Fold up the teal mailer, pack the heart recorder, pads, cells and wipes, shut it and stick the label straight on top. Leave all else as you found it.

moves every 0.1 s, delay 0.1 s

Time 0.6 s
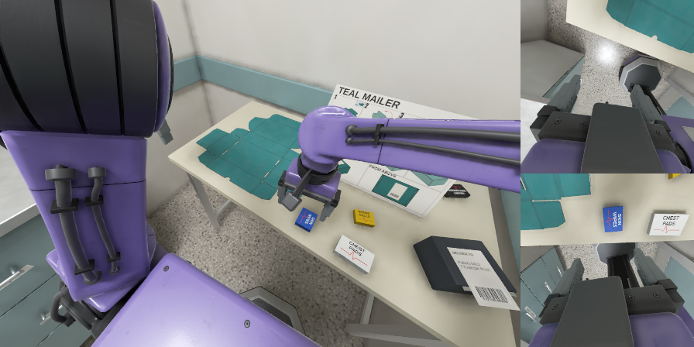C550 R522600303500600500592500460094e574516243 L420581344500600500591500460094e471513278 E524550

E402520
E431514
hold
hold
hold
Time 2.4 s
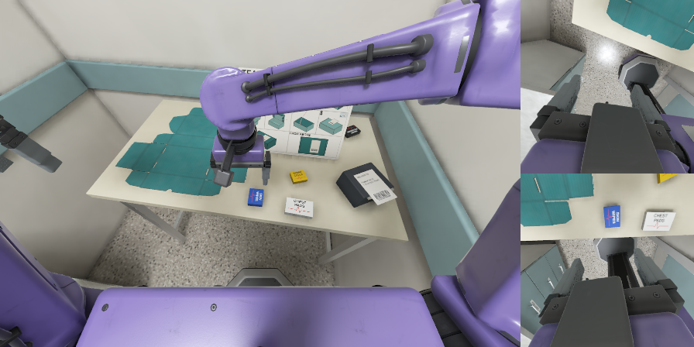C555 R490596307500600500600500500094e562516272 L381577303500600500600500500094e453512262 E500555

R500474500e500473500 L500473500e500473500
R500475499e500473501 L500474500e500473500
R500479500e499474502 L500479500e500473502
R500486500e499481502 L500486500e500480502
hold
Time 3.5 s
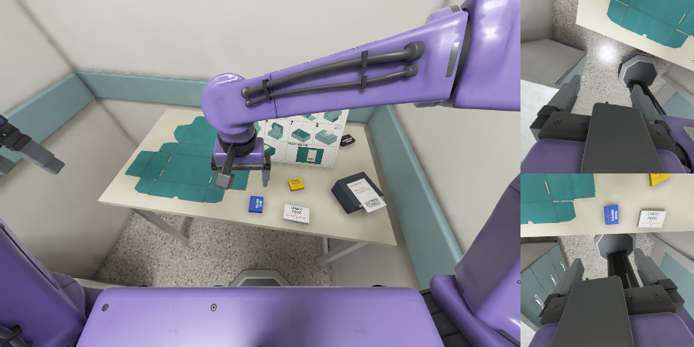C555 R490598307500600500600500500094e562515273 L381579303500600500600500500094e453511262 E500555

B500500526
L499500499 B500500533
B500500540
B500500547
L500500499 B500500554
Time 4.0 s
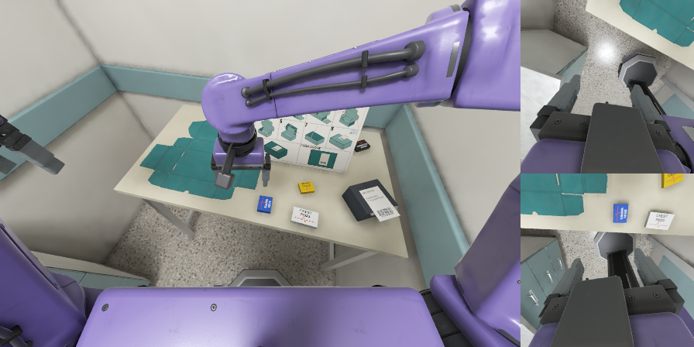C555 R490598307500600500600500500094e562515273 L381579303500600500600500500094e453511262 E500555

B500500560
R499500499 L499500499 B500500566
L499500499 B500500570
B500500575
B500500578
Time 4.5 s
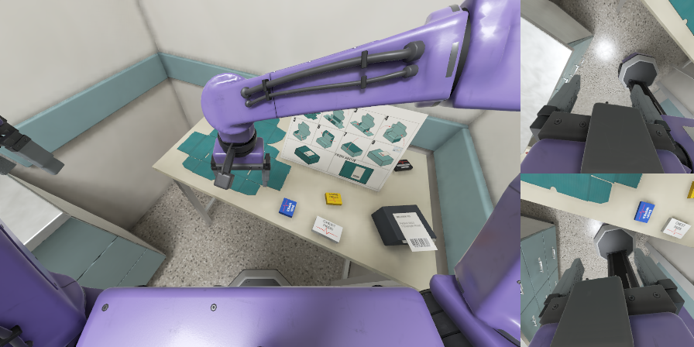C555 R490598307500600500600500500094e561515272 L381579302500600500600500500094e453511262 E500555

L500500499 B500500582
B500500584
B500500586
L500499499 B500500587
B500500587
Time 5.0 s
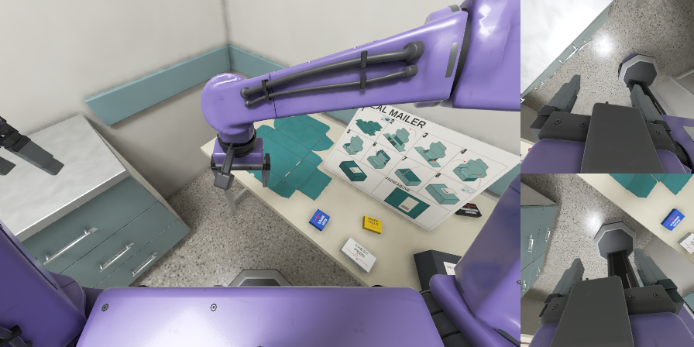C555 R490598307500600500600500500094e561515272 L381579302500600500600500500094e453511262 E500555

B500500586
B500500584
B500500582
B500500580
B500500576
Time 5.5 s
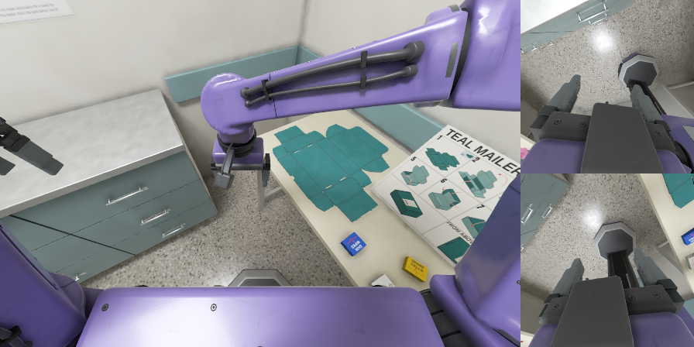C555 R490598307500600500600500500094e562515272 L381579302500600500600500500094e453511262 E500555

B500500572
B500500566
L501500500 B500500561
B500500554
L501500501 B500500548
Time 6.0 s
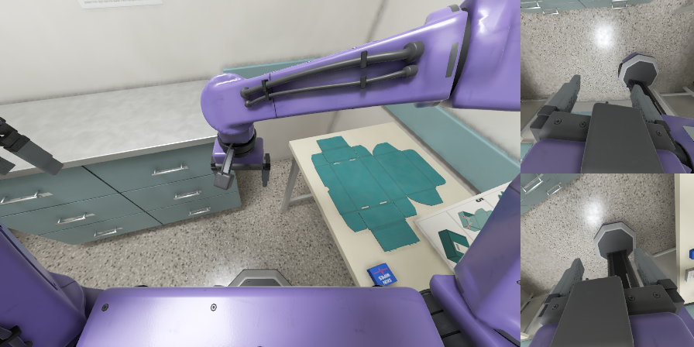C555 R490598307500600500600500500094e562515273 L381579302500600500600500500094e453511262 E500555

B500500541
B500500534
B500500526
B500500518
R502500500 L502500501 B500500510
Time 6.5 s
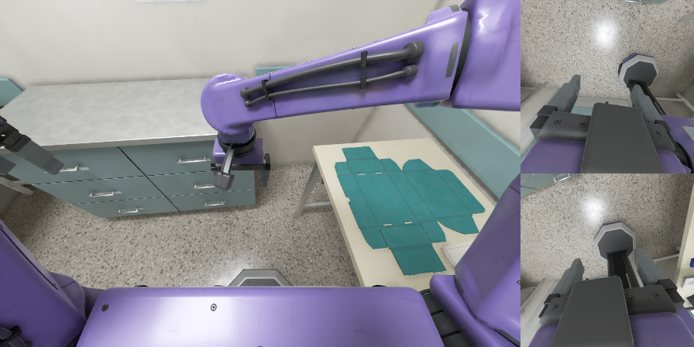C555 R490598307500600500600500500094e562515273 L381579302500600500600500500094e454511262 E500555

hold
hold
hold
hold
hold
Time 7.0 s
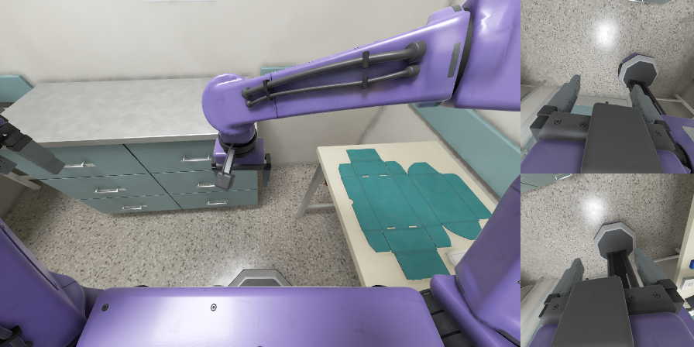C555 R490598307500600500600500500094e562515272 L381579303500600500600500500094e453511262 E500555

hold
B505500501
B513500503
B524500505
B534500508
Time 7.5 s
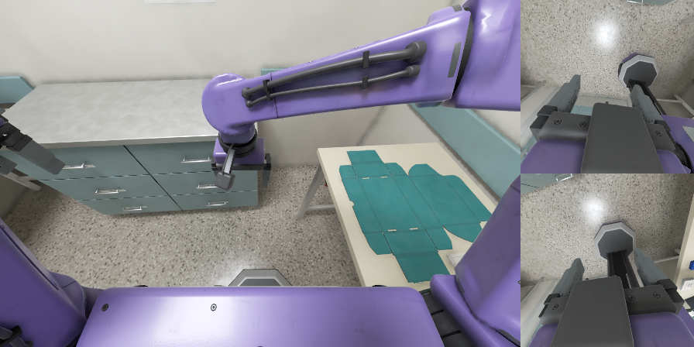C555 R490598307500600501600500500094e562515273 L381579303500600501600500500094e454511262 E500555

B543500510
B551501512
B558501513
B564501513
B568501513
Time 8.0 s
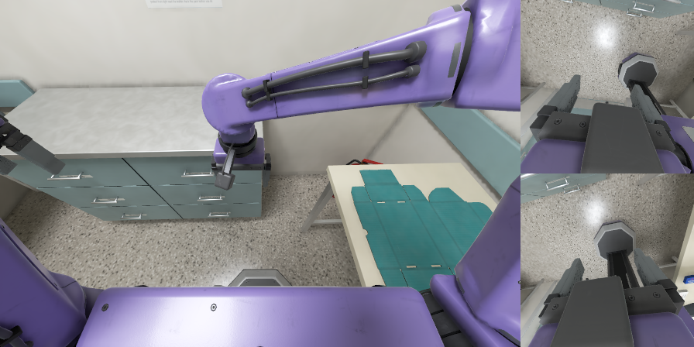C555 R490598307500600500600500500094e562515269 L381579303500600500600500500094e454511260 E500555

B570501514
B570501514
B569501514
B567501514
B562501513
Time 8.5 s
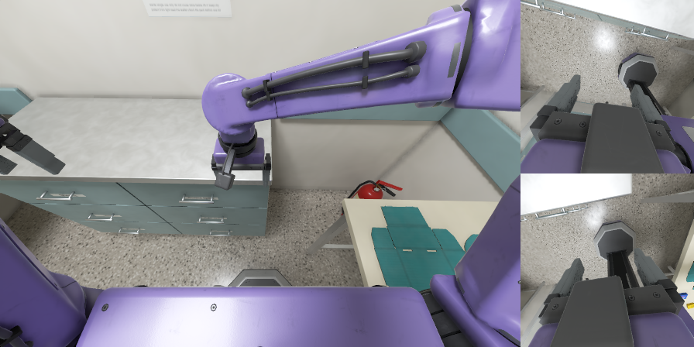C555 R490598307500600500600500500094e562515268 L381579303500600500600500500094e454511259 E500555

B556501512
B549501510
B542500508
B532500505
B522500505
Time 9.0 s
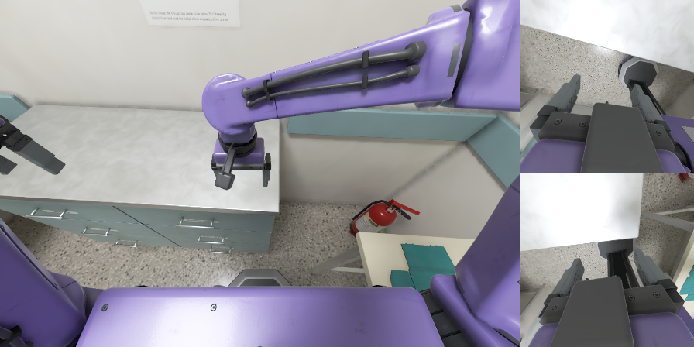C555 R490598306500600500600500500094e562515270 L381579302500600500600500500094e454511260 E500555

B511500503
B503500500
B499500494
B500500487
B500500479
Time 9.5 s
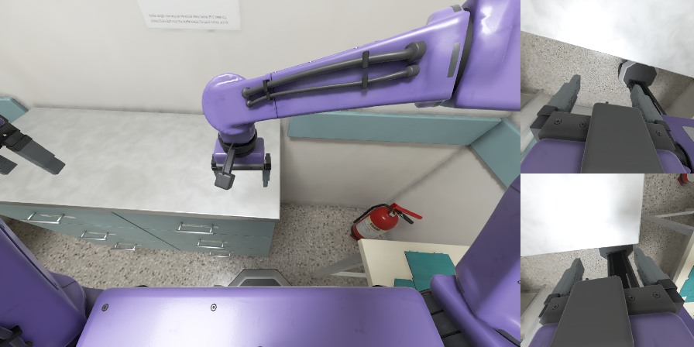C555 R490598307500600500600500500094e562515273 L381579303500600500600500500094e454511263 E500555

B500500472
L501500502 B500500466
R501500499 B501500460
L501499500 B501500455
R501500500 B501500449
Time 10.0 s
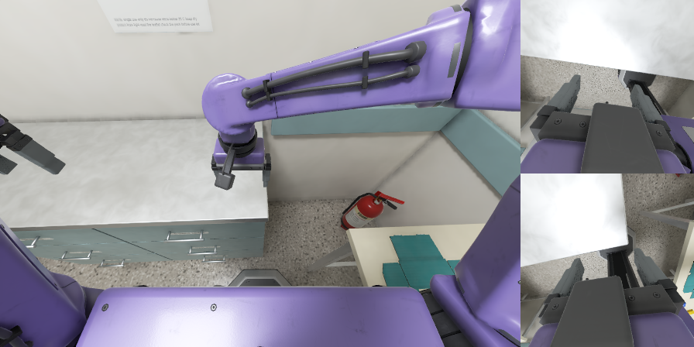C555 R490598307500600500600500500094e561515274 L381579303500600500600500500094e453511262 E500555

B501500443
B501500437
L501500500 B500500433
B500500429
R501499499 B501500425
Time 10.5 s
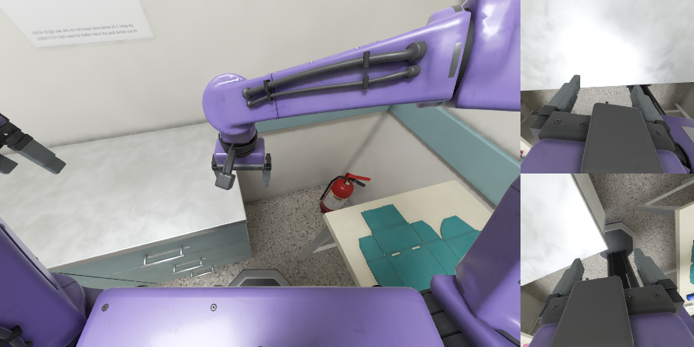C555 R491598307500600500600500500094e561515274 L381579303500600500600500500094e453511261 E500555

B501500422
R501500501 L501500501 B501500419
B501500417
B501500414
B501500413
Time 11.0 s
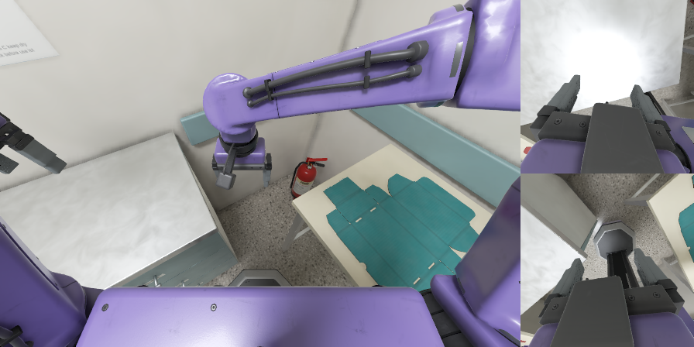C555 R491598307500600500600500500094e560515274 L381579303500600500600500500094e452511261 E500555

B501500412
B501500412
B501500412
B501500413
B501500414
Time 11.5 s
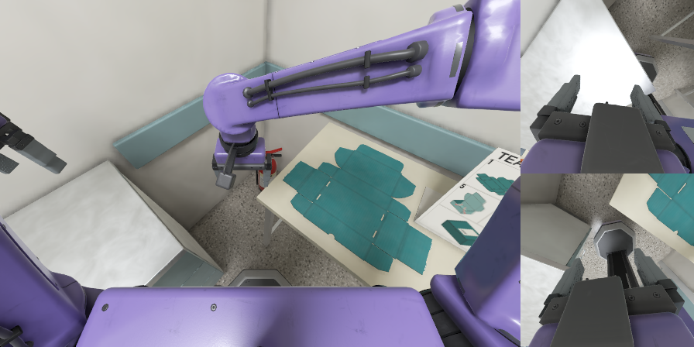C555 R491598307500600500600500500094e560515274 L381579303500600500600500500094e452511261 E500555

B501500416
B501500418
B501500421
B501500424
B501500429
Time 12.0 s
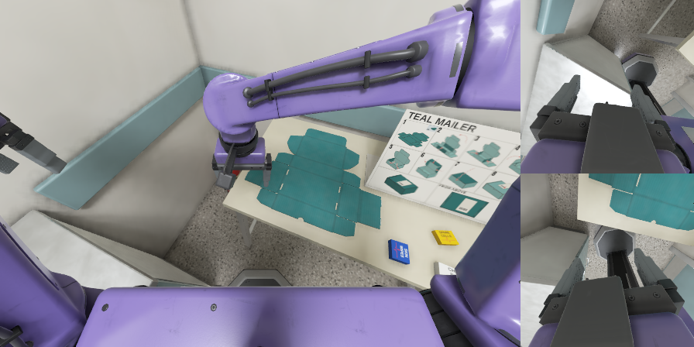C555 R491598307500600500600500500094e561515274 L381579303500600500600500500094e452511261 E500555

B501500433
B501500438
L499500499 B501500443
B500500448
B500500454
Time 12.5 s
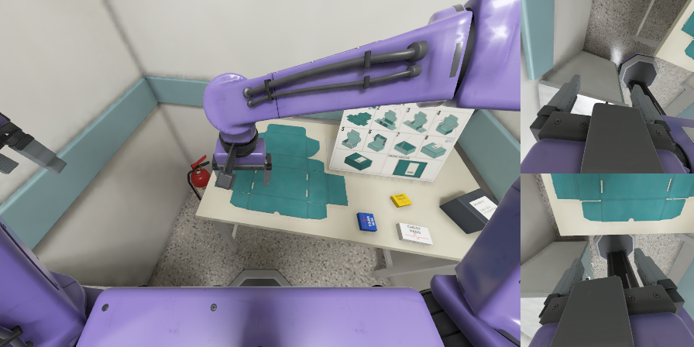C555 R491598307500600500600500500094e561515273 L381579303500600500600500500094e453511261 E500555

R499500499 B500500460
B501500466
B501500472
L499500499 B500500479
B500500486
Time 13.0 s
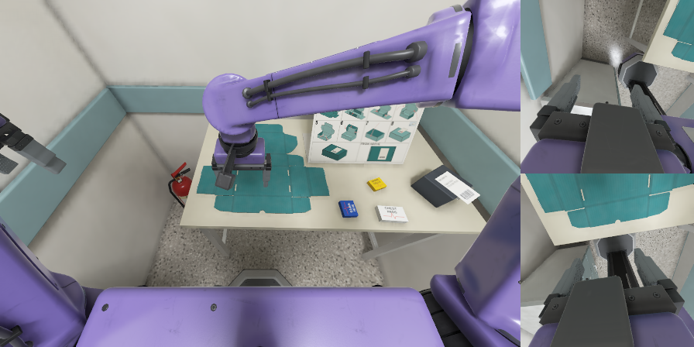C555 R491598307500600500600500500094e561515273 L381579303500600500600500500094e453511262 E500555

R499499499 B500500493
hold
hold
hold
hold
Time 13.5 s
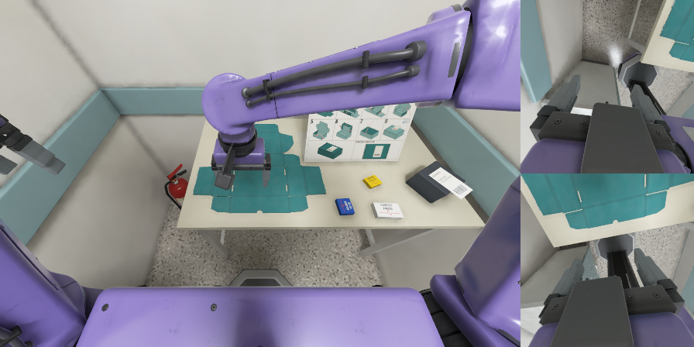C555 R490598307500600500600500500094e562515272 L381579303500600500600500500094e454511262 E500555

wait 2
R499501500500498500500
R498502500499496501500e505506509
R497504500498494502500e510511517
R497505501497491503500e515517525
R497506504498489504500e518523530
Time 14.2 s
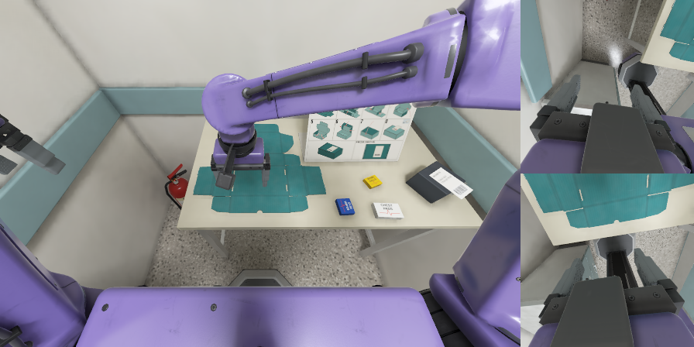C555 R490598307499600499600501504094e563516275 L381579303500600500600500500094e454511262 E500555

R497507507498488506500e522530534
R497508511499487507500e526538537
R498509517499488509500e529546539
R500510524501489510500e531553538
R505512531502492511500e533559534
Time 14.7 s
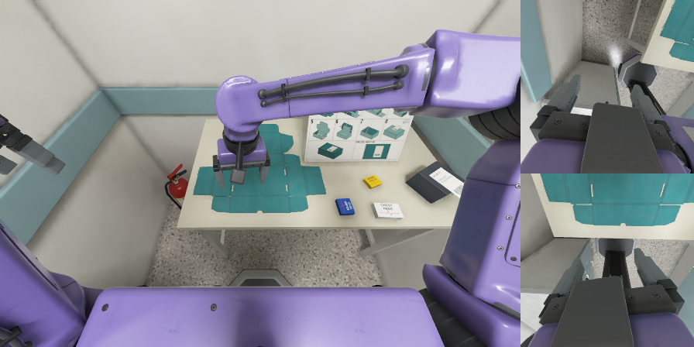C555 R489601310491600496597509521094e572529289 L381579303500600500600500500094e454511262 E500555

R511515538503495511500e535565529
R518520544504499511500e536569522
R525525549505503509500e536572515
R534531552506506507500e535571507
R543536552506509505500e535570499
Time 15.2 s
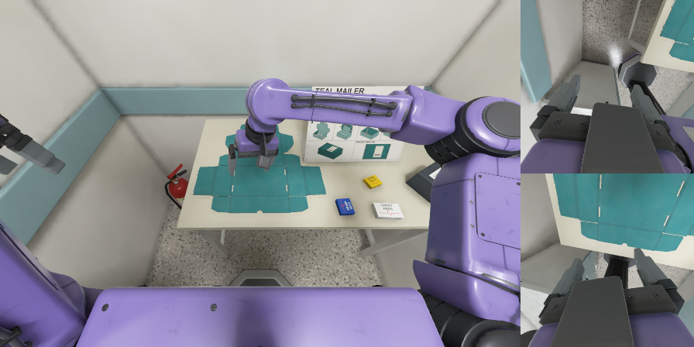C555 R493608325477597499593523528094e586555300 L381579303500600500600500500094e454511262 E500555

R551541550506511502500e534565492
R557544545506513499500e531561486
R560545539505513496500e527553483
R560544532505513495500e525545480
R557541524504512494500e521537480
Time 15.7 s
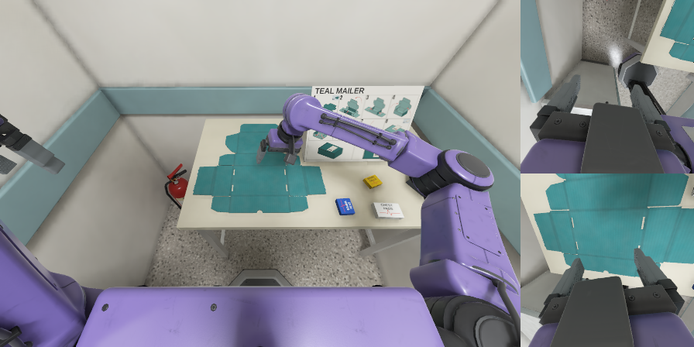C555 R514624345475596510596524515094e599582297 L381579303500600500600500500094e453511262 E500555

R551536517503510494500e518529481
R543528512502508494500e513521485
R532521507501506495500e509515489
R520512504e505509493
R509506502500502498500
